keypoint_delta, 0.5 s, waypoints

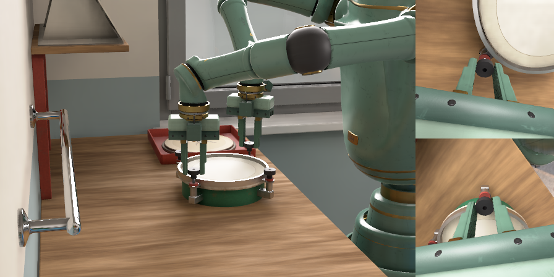R 108 488 1671, 0 100 0, 94 0 -34, 27. L -29 489 1461, 0 100 0, 100 0 3, 27. Base. Camera 583, 0 28 96, 100 0 0

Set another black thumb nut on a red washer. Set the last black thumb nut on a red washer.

R500509499506499498495499503 L499508501495500499507500500 B500500500
